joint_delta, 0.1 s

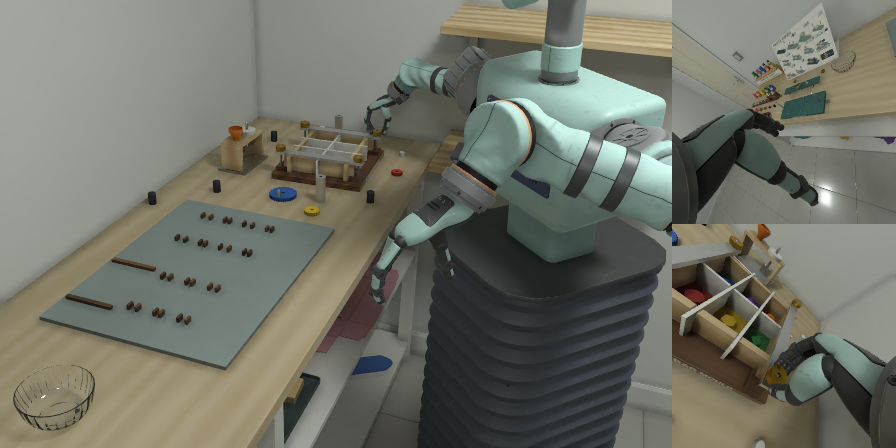R joints -51 38 65 77 95 -65 -1, -57 -762 88, -1 3 -100, 58 -81 -3, 18, tips 10 24 104, 20 56 105, 5 54 104. L joints 72 88 -44 113 108 -93 73, 482 315 362, 0 0 -100, -100 0 0, 81, tips 13 10 103, 18 -89 104, 3 -90 105. Torso joints 294. Base. Camera 876 921 828, -38 -79 -48, -91 42 2

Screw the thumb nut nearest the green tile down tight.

R512475487606250463927485t505520494i498489497m500490497 L500499500498500500499500 B500500500
